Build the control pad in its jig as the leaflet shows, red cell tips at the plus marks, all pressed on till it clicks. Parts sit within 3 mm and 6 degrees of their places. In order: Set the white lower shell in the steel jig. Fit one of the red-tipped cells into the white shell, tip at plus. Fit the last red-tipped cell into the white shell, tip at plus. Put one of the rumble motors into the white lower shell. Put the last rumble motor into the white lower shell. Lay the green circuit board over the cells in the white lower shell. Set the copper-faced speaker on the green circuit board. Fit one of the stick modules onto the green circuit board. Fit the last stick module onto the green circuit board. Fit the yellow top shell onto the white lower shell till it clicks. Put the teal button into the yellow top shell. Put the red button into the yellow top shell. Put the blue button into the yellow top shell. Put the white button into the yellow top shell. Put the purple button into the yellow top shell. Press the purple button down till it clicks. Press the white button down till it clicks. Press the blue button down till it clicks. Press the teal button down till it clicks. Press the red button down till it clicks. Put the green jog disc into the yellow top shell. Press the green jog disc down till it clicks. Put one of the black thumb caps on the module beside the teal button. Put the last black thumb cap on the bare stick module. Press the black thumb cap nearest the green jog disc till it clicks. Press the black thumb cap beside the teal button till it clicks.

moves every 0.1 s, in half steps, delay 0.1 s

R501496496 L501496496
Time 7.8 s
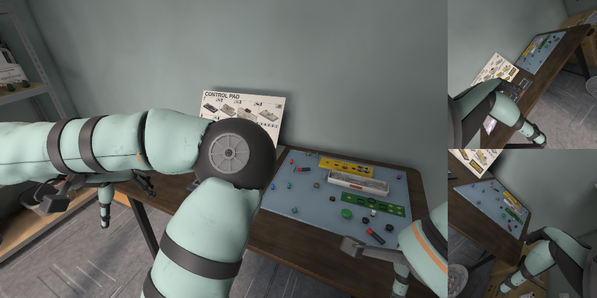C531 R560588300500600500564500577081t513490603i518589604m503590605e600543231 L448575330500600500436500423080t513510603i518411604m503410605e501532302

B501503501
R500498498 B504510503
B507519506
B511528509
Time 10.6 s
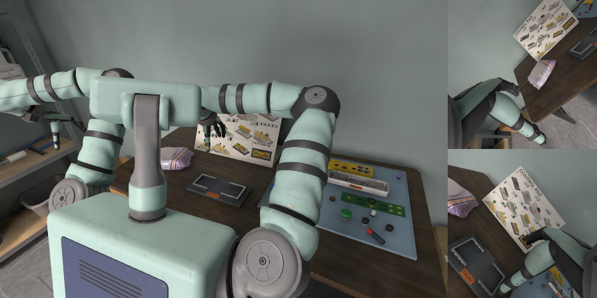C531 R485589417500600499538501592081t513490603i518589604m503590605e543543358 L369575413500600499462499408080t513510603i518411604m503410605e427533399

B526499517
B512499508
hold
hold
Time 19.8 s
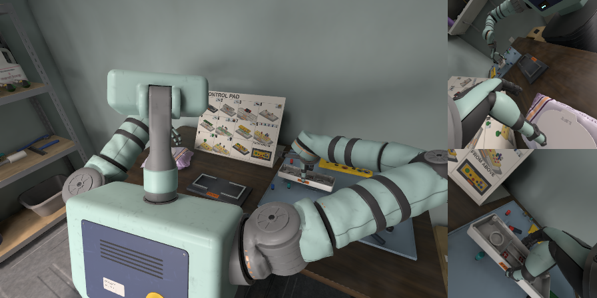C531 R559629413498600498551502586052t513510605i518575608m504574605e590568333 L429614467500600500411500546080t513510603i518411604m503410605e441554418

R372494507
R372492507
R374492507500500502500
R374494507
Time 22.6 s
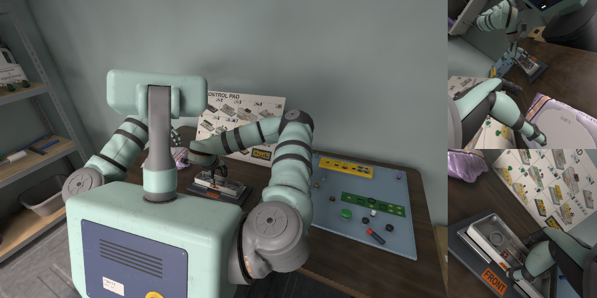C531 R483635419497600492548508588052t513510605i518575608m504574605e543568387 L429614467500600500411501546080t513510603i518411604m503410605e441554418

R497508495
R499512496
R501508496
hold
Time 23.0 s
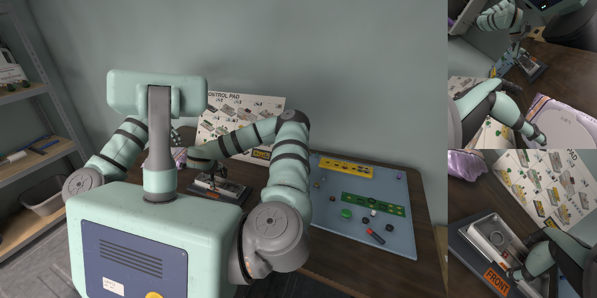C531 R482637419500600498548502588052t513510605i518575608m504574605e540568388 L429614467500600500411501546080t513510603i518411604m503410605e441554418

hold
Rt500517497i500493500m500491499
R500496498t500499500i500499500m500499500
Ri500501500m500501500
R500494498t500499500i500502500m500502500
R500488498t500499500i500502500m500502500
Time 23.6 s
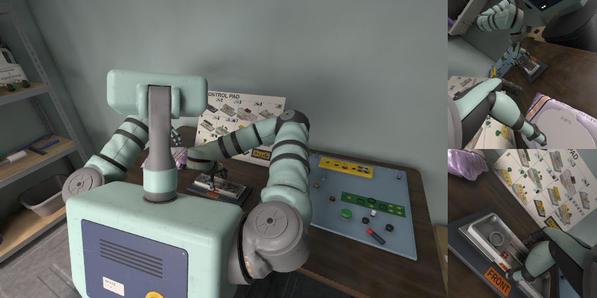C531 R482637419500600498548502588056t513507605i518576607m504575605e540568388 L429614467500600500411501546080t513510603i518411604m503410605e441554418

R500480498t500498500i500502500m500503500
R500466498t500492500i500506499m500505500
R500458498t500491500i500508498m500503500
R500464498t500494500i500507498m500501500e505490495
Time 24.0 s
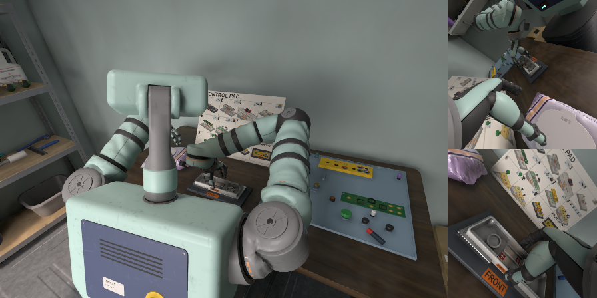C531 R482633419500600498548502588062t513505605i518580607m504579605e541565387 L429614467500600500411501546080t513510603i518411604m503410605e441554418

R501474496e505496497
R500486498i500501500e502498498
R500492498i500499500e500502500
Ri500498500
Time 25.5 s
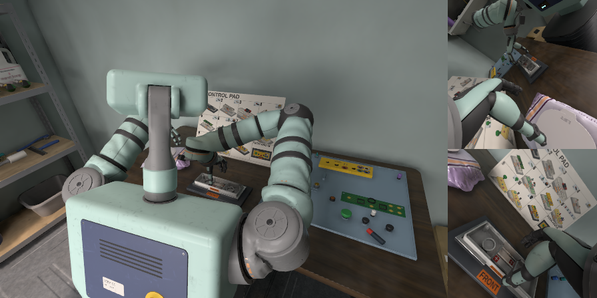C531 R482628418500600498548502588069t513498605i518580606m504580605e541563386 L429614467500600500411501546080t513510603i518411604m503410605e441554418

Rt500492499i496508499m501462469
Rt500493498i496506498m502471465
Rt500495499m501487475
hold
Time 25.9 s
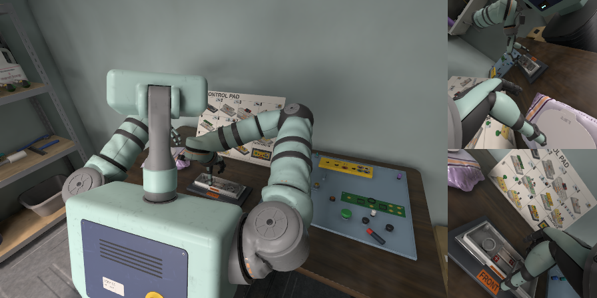C531 R482628418500600498548502588060t513492604i514588604m504540577e541563386 L429614467500600500411501546080t513510603i518411604m503410605e441554418

Rm500498494
Rm500500496
R502492498t500505501i500497500
R502478498i500495500
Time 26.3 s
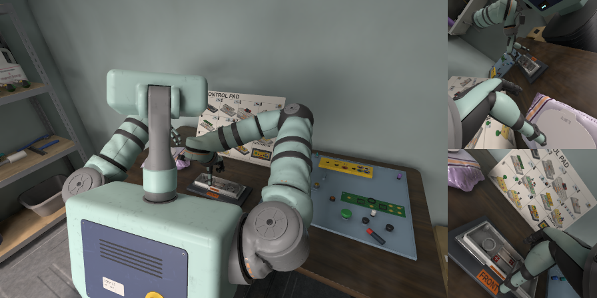C531 R482628418500600498548502588059t513489603i513586605m505536564e541563386 L429614467500600500411501546080t513510603i518411604m503410605e441554418

R512466500502504500500t500506501i500496500
R549466507504518503500t500506500i500500499
R587476515505530505500i500502498
R614490521507540507500i500503498
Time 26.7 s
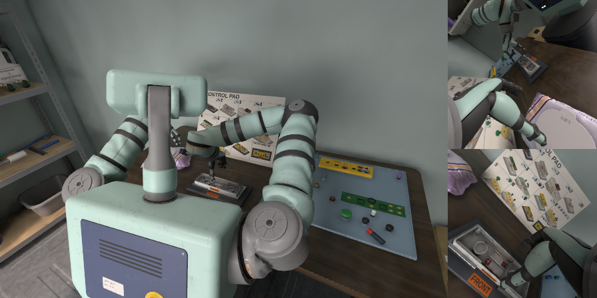C531 R487623420499600499553501585048t513496604i513577607m505536563e545559383 L429614467501600500411501546080t513510603i518411604m503410605e441554418

R626502525507544507500t500505501i500502500m500500499e579520461
R626506525507544505500t500515501i500489501m500500498e573524460
R626506523510546503500t500499500i500500499m501500500e565522459
R626504523510546503500i500502499
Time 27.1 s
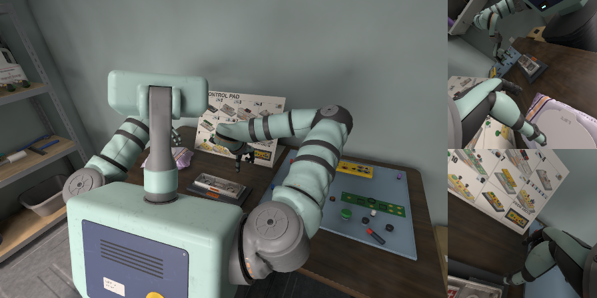C531 R513623425494600505576501564041t513503605i513578607m505536562e562562374 L429614467500600499411501546080t513510603i518411604m503410605e441554418

R628508523510544503500t500492499m500500501
R628506525512544502500
R626506525512546502500
R622508524510544500500
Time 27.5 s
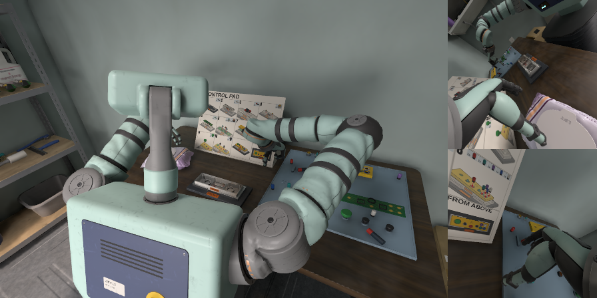C531 R541625431494599515594501535046t513499604i513580606m505536563e573565365 L429614467500600500411501546080t513510603i518411604m503410605e441554418

R612514523510542500500
R590526518508534499500
R565540512506524499500
R533542507504512499500
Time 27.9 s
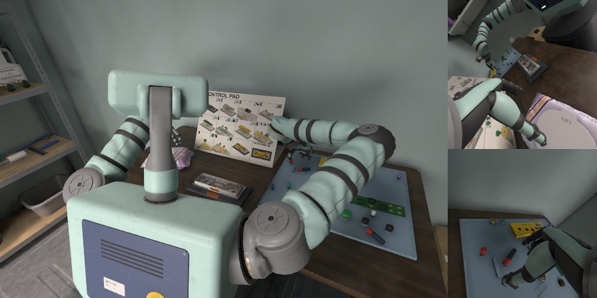C531 R565629437499598522600500505047t513499604i513580606m505536563e578570361 L429614467500600500411501546080t513510603i518411604m503410605e441554418

R508534501
R498516498
R496502497
hold
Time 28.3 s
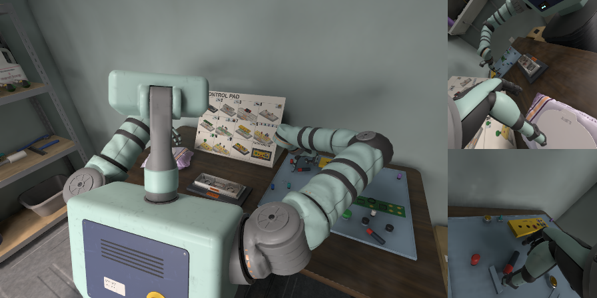C531 R570637438500597524600500500047t513499604i513580606m505536563e578574362 L429614467500600500411500546080t513510603i518411604m503410605e441554418

hold
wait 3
R498496500
hold
R498496498
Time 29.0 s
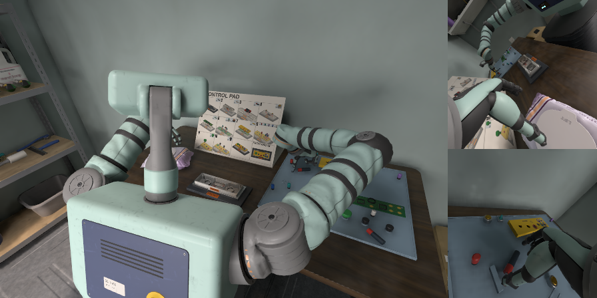C531 R570637438500597524600500500047t513499604i513580606m505536563e578574362 L429614467500600500411500546080t513510603i518411604m503410605e441554418

hold
Rt500502500
R498500498t500506500i500496500
R498506498
R499512496t500506500i500496500
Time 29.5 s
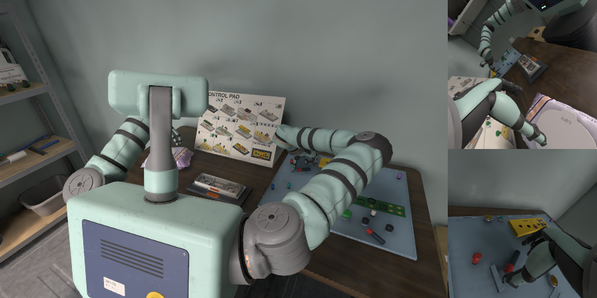C531 R570637438500597524600500500042t513502604i513578606m505536563e578574363 L429614467500600500411501546080t513510603i518411604m503410605e441554418

R499514496t500505500i500496500
R498512498t500505500i500496500
Ri500496500
R498500498t500504500i500496500
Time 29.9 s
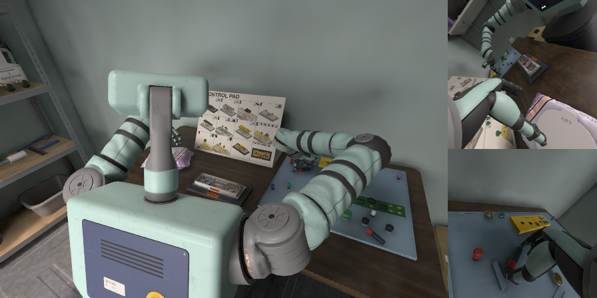C531 R569641438500597524600500500034t513508604i513573606m505536563e578576363 L429614467500600500411500546080t513510603i518411604m503410605e441554418

Rt500504500i500496500
Rt500504500i500496500
Rt500500501i500499500
Rt500505500i500494500m500500499
Rt501511499i501489499m500500497
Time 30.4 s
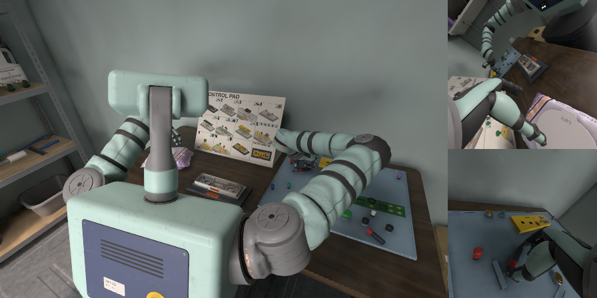C531 R569641438500597524600500500030t513510605i513570606m505536563e578576363 L429614467500600500411501546080t513510603i518411604m503410605e441554418

Rt501514498i501487498
Rm500500497
Rt501515498i501486498m500500497
R498486500
R498472498m500500497
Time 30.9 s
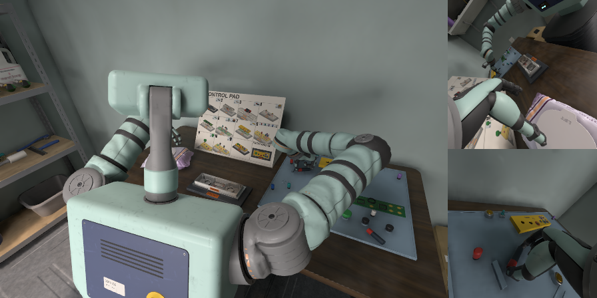C531 R569641438500597524600500500028t513512605i513568605m505537559e578576363 L429614467500600500411501546080t513510603i518411604m503410605e441554418

R475460492500504500500
R438458485496510499500e467466529
R406466480492516499500m500500498e448462547
R384478475490520500500e437476559
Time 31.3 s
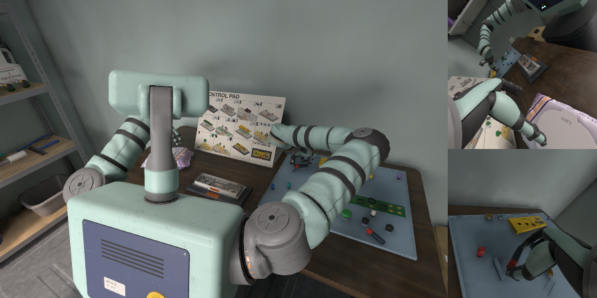C531 R563634436501597523600500496028t513512605i513568605m505537556e576571365 L429614467500600500411500546080t513510603i518411604m503410605e441554418

R377488473490520500500
R377492473490520502500m500501498
R377492471490522502500
R375492471490522502500
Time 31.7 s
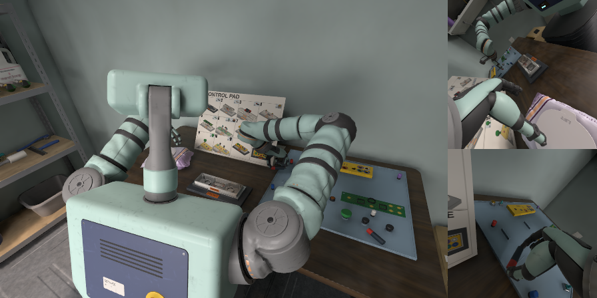C531 R538631431504599516598499482028t513512605i513568605m505537554e561566377 L429614467500600500411501546080t513510603i518411604m503410605e441554418

R373492471489520504500
R373492471489520504500
R377492471491522505500
R377492471491522505500
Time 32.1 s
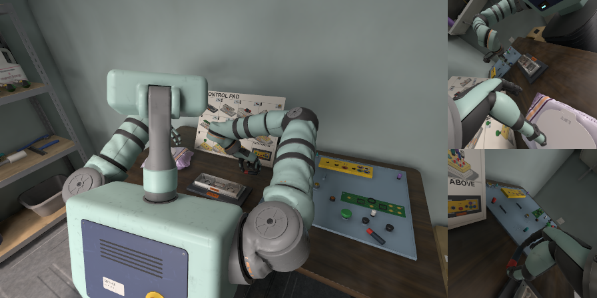C531 R511630424504600508594499467028t513512605i513568605m505538553e542565387 L429614467500600500411501546080t513510603i518411604m503410605e441554418

R385498473491520505500
R397506474493516505500e415518516
R430516481495512505500e440518509
R467526489
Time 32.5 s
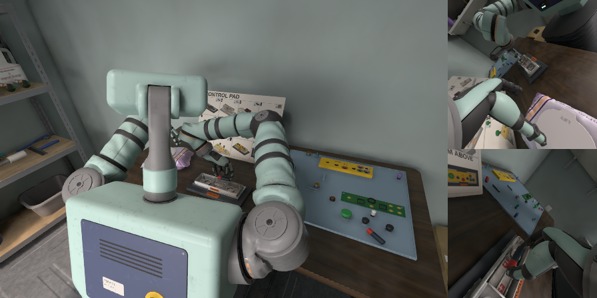C531 R485630418502600501588498453028t513512605i513568605m505538553e522568391 L429614467500600500411501546080t513510603i518411604m503410605e441554418

R491522495
R498510498
hold
hold
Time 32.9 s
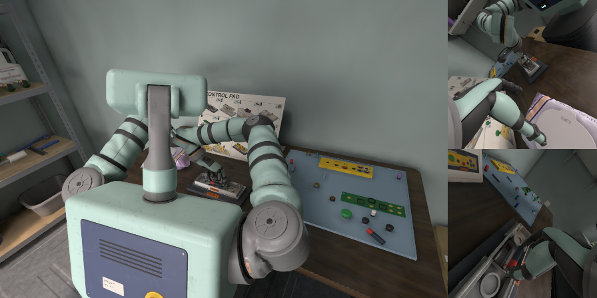C531 R481635417501600500587499451028t513512605i513568605m505538553e519571392 L429614467500600500411501546080t513510603i518411604m503410605e441554418

hold
hold
hold
R505498497
hold
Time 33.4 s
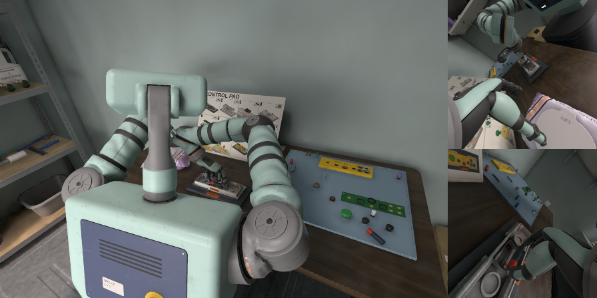C531 R481635417501600500587499451028t513512605i513568605m505538553e519571392 L429614467500600500411501546080t513510603i518411604m503410605e441554418

hold
hold
R503498496
R503498494500500502500
hold
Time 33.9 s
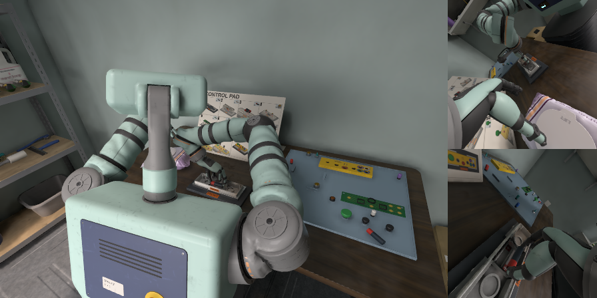C531 R481635417500600500587500451028t513512605i513568605m505538553e519571392 L429614467501600500411501546080t513510603i518411604m503410605e441554418

R501500496
R500502498
R500504498
R501504496502500500500
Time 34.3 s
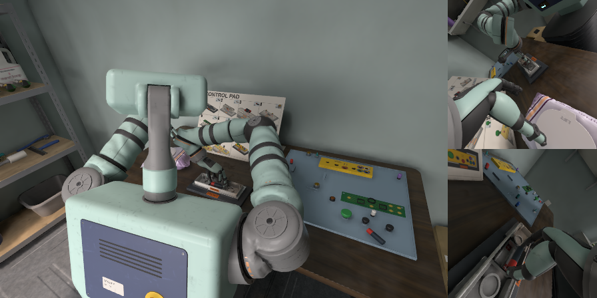C531 R481636417500600500587500451028t513512605i513568605m505538553e520572392 L429614467500600500411501546080t513510603i518411604m503410605e441554418

R501506496
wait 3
R502498498t500511498i501489499
R502500498t500504500i500496500
Rt500499500i500501500
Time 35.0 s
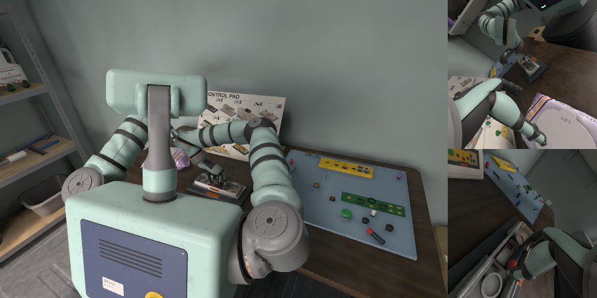C531 R481637417500600500587500451029t513512605i513568605m505538553e520573393 L429614467501600500411501546080t513510603i518411604m503410605e441554418

R500498498t500499500
R500490498t500498500i500502500
R501482496t500498500i500502500
R501478496t500494500i500505500m500500501
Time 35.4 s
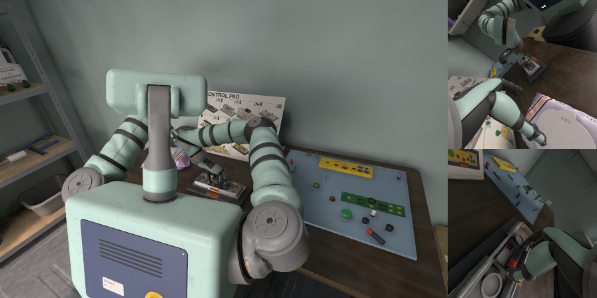C531 R481636417500600500587500451032t513510605i513571605m505538553e520573393 L429614467500600500411501546080t513510603i518411604m503410605e441554418

R500478498i500503500m500499505
R502486498t500496500m500500505
Rm500500505
R501496496m500500505
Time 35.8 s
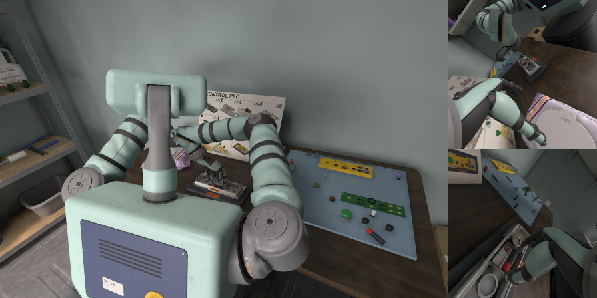C531 R481633417500600501587500451038t513505605i513574605m505537557e520570392 L429614467501600500411501546080t513510603i518411604m503410605e441554418

hold
Rm500500503
hold
R502488498t500495500i500506500m500500501
R502474498
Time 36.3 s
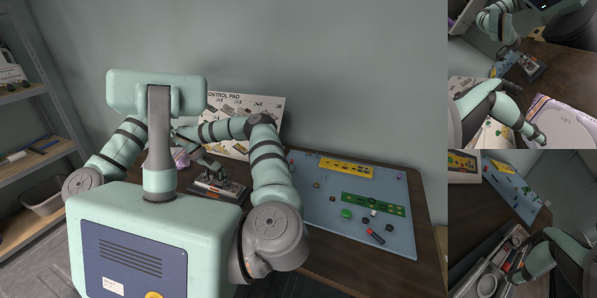C531 R481633417500600500587500451039t513504605i513574605m505537562e520570392 L429614467500600500411501546080t513510603i518411604m503410605e441554418

R520468487500504500500
R553468470500510500500i500501500
R584476454500514500500
R601492444498516500500e610506478
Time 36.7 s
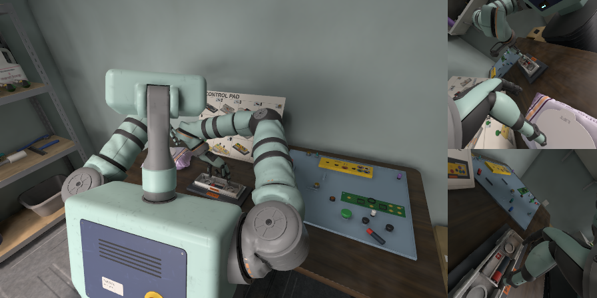C531 R486627414500600501585501448046t513499605i513580605m505537562e526565390 L429614467501600500411501546080t513510603i518411604m503410605e441554418

R608502439498518500500e616516469
R608504439498520500500e609512458
R608502439498520498500e607508445
R608502437498518498500
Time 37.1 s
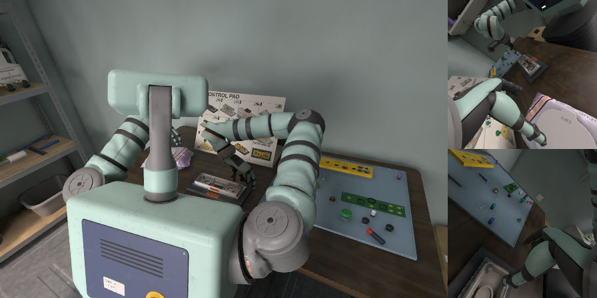C531 R509627402499600501578501437047t513499605i513579605m505537562e552567383 L429614467501600500411501546080t513510603i518411604m503410605e441554418

R610504438498518500500
R610504438498520500500
R608504439498520498500
R608504439498518498500
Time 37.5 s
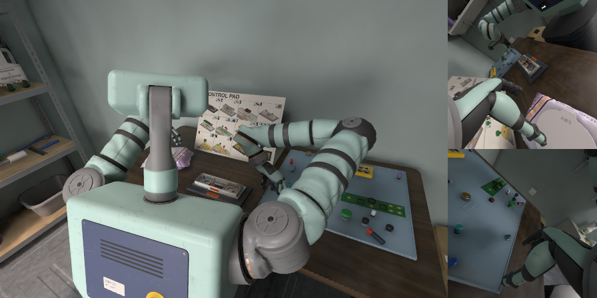C531 R533628390499600501568501427047t513499605i513579605m505537562e573567366 L429614467500600500411501546080t513510603i518411604m503410605e441554418

R608504439498518498500
R608504439498520498500
R608504439498520498500
R608504439498518498500
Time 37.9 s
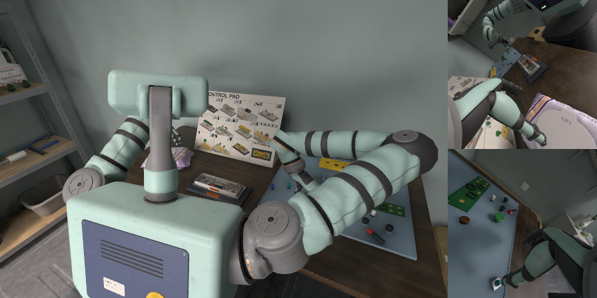C531 R557629377499600500557501418047t513499605i513579605m505537562e586565342 L429614467500600500411501546080t513510603i518411604m503410605e441554418

R608504439498518498500
R608502439498518498500
R602506442498518498500
R593512449500516498500
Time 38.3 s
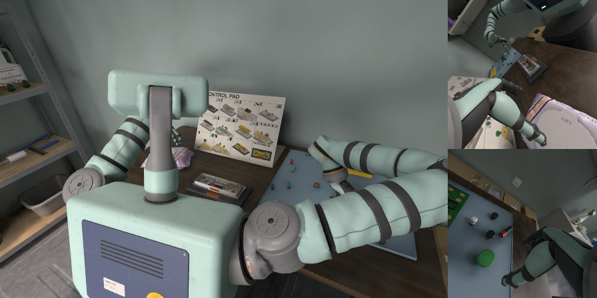C531 R581631364499600500545500411047t513499605i513579605m505537562e591566319 L429614467500600500411501546080t513510603i518411604m503410605e441554418

R568518462500510498500
R536522477498506498500
R511518492
R500508498
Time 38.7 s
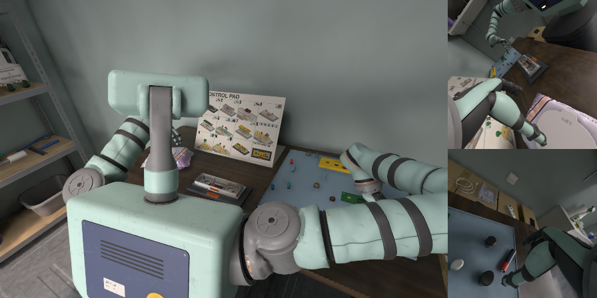C531 R596635356499600500537500407047t513499605i513579605m505537562e591569309 L429614467500600500411500546080t513510603i518411604m503410605e441554418

hold
hold
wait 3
R496494499
hold
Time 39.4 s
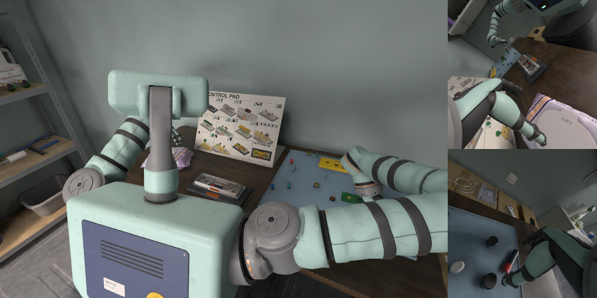C531 R596637356500600499537499407047t513499605i513579605m505537562e591569309 L429614467500600500411500546080t513510603i518411604m503410605e441554418

hold
hold
R498502500t500504500i500495500
R498508500
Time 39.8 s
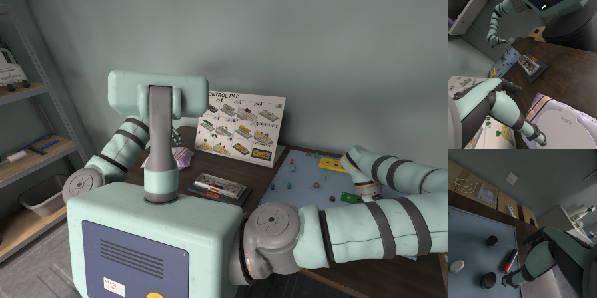C531 R596637356500600499537499407046t513499605i513579605m505537562e591569309 L429614467500600500411500546080t513510603i518411604m503410605e441554418

R498512500t500504500i500495500
R498514500t500504500i500495500
R498508500i500495500
R498502498t500504500i500495500
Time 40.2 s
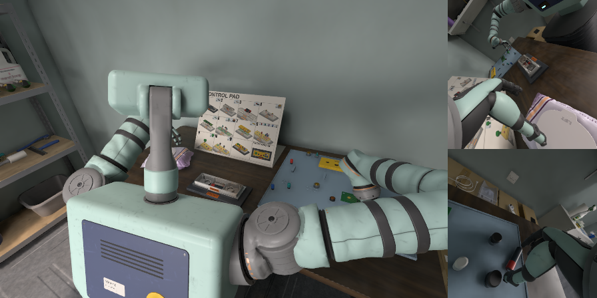C531 R596640356500600499537499407038t513504605i513572605m505537562e591570310 L429614467500600500411500546080t513510603i518411604m503410605e441554418

Rt500503500i500495500
Rt500503500i500495500
Rt500503500i500495500
Rt500499500i500499500
Rt500504500i500495500m500500499
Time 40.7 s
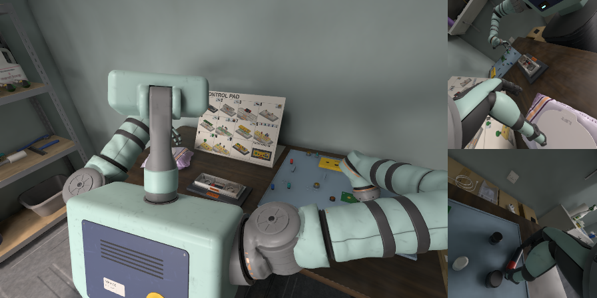C531 R596641356500600499537499407032t513507605i513567605m505537562e591570311 L429614467500600500411500546080t513510603i518411604m503410605e441554418

Rt501510500i501490499m500500497
Rt501515499i502487498
Rm500500497
R498494500t501515498i501486497m500500497
R498482500
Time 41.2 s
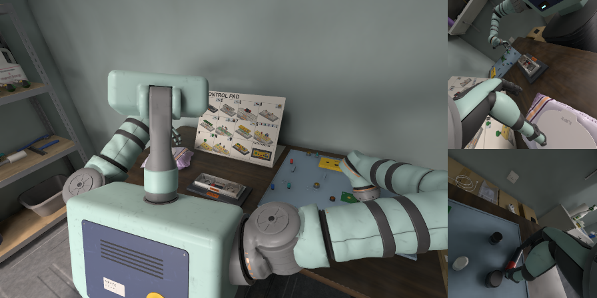C531 R596641356500600499537499407030t513508605i513565605m505537559e591570311 L429614467500600500411500546080t513510603i518411604m503410605e441554418

R492466501502502500500m500500497
R465460517502520500500
R436460535500540500500
R412472549498554500500m500500498
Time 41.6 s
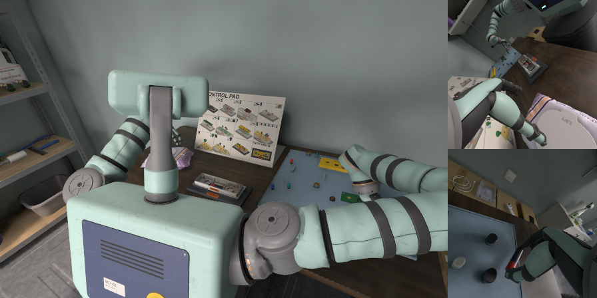C531 R593635358500600501531501405030t513509605i512565605m505537556e591569311 L429614467500600500411500546080t513510603i518411604m503410605e441554418

R396486559498564500500
R390492562500568500500
R390494562502568502500m500501498
R390494560502570502500e494522568
